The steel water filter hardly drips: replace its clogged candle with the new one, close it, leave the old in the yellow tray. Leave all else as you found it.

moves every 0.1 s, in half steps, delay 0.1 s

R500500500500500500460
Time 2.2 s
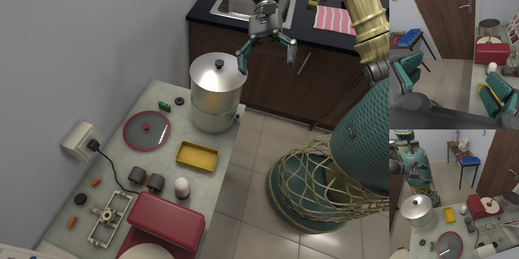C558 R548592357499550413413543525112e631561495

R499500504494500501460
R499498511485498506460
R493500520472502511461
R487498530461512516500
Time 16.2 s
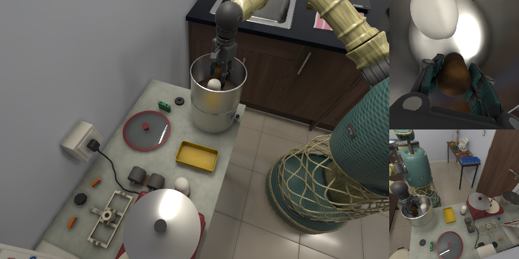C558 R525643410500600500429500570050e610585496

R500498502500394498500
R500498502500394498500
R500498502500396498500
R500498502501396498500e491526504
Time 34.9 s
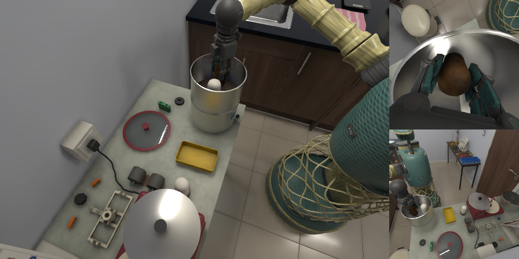C558 R526640410500600500545500411050e605602499

R500492498
R500480500
R502454500500522500500
R502414500500562500500
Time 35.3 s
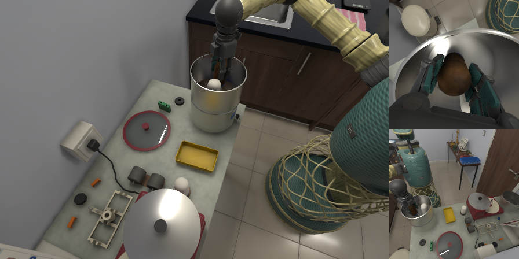C558 R526639410500600500544500410050e605601499

R501386498500592500500
R501376498502602500500
R498388490500604502500e506432467
R494408477500606506500
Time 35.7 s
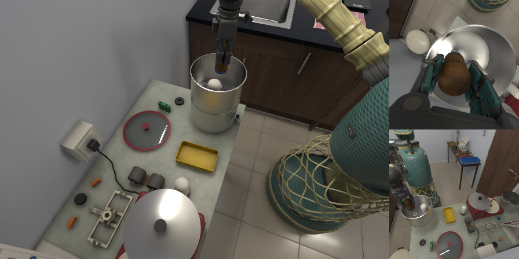C558 R526617410500600500487500401050e607589495

R489436455498604509500
R485464434497600511500
R481486418496596516500
R480500412494594518500
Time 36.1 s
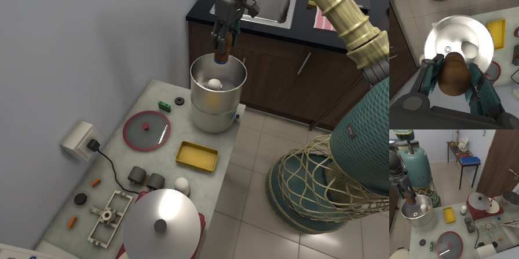C558 R523603401495600500422496437050e607576486

R479504410492592518500
R479506408490590519500e483464440
R479506408488590519500
R477508411485590520500
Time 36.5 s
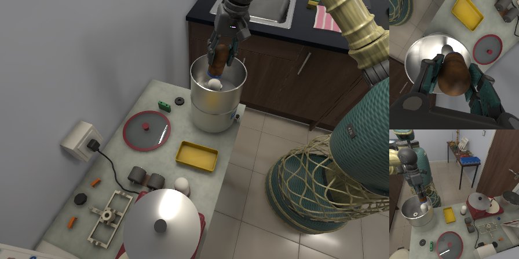C558 R519603383483598503401483501050e604566474

R479506410483588523500
R480512412484586525500
R480522414482584527500
R482540422481578532500e502458425
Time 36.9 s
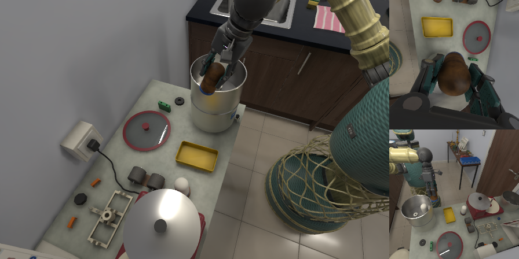C558 R515605366473596506422474556050e601557458

R483560434480568536500e507460430
R486578444482560542500e504468435
R489600457485550545500
R492616467485540547500
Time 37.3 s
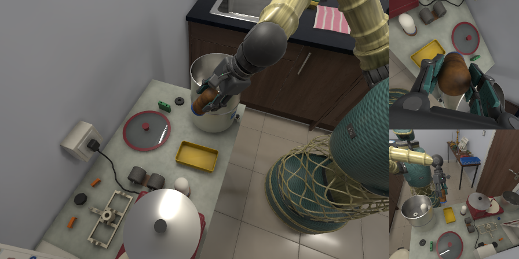C558 R510618349453587515477472593050e601549442

R495622472485532547500
R496620474485528547500e470514423
R495618472483526548500e459530418
R496620474481524548500e447548412
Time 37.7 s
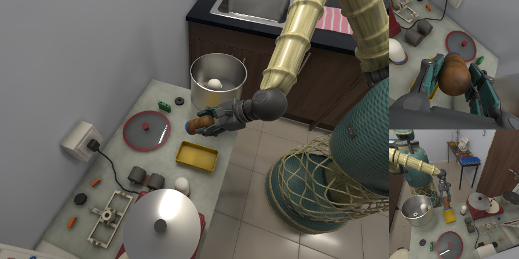C558 R508642343431569522511480597050e597549427

R497622478485518547500
R498622484490512542500
R501602489497506530500
R503570495501502518500
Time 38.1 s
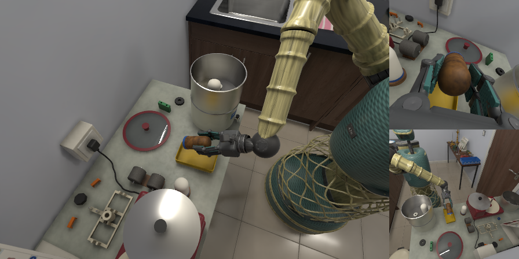C558 R507668338415545527529498596050e585561408

R504532499502500510500
R502510501
hold
hold
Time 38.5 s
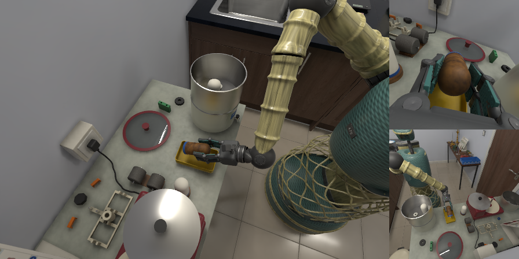C558 R507678338412538528530500595050e581568402

R500520498
R500542498
R500548498e485530481
R500538500e489524482
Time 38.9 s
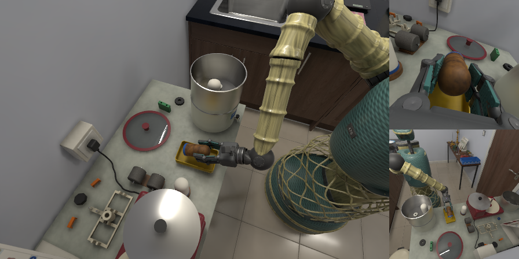C558 R507682338412538528530500595050e579572401

R502524500
R502514500
hold
hold
